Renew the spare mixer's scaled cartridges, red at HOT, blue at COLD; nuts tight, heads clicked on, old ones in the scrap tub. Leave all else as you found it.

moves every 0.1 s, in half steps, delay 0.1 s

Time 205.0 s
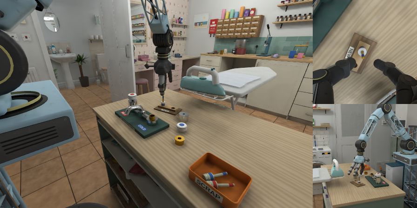C523 R505564452502600509519491598037t500469676i530624657m500529678r470624657e468409378

R501552498t500505500m500495500
R501554498t500505500m500495500
R501546498t500505500m500495500
R500532500t500505500m500495500
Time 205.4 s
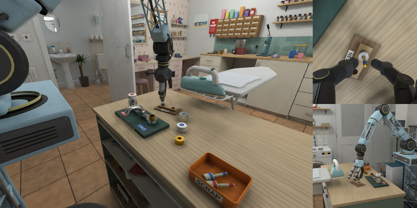C523 R505576452502600508519492598023t500475676i530624657m500522678r470624657e472415383

R499516502t500505500m500495500
Rt500505500m500495500
Rt500505500m500495500
Rt500505500m500495500
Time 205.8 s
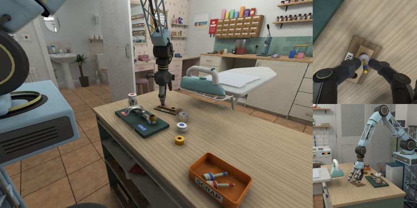C523 R505578452502600509519491598012t500481676i530624657m500516678r470624657e473416384

Rt500505500m500495500
Rt500505500m500495500
Rt500502500m500499500
Rt500503499i500499501m500495498r500499501
Rt500506497i500494505m500490495r500494505
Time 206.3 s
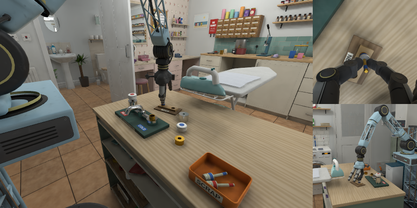C523 R505578452502600509519491598005t500484676i530624657m500513679r470624657e473416384

Rt500508496i500493506m500487494r500493506
R500498500i500492506r500492506
R500484500t500508497i500492506m500487495r500492506
R501470498i500492506r500492506
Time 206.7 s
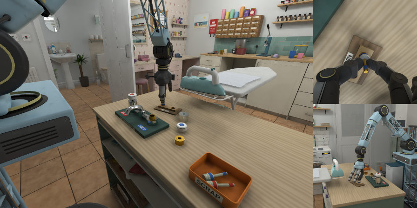C523 R505578452502600509519491598003t500485675i530618663m500512678r470618663e473416384

R499460493500502500500i500492505r500492505
R495458485500506500500i500492505r500492505
R490460466500512500500i500492505r500492505
R483468439500520500500i500492505r500492505
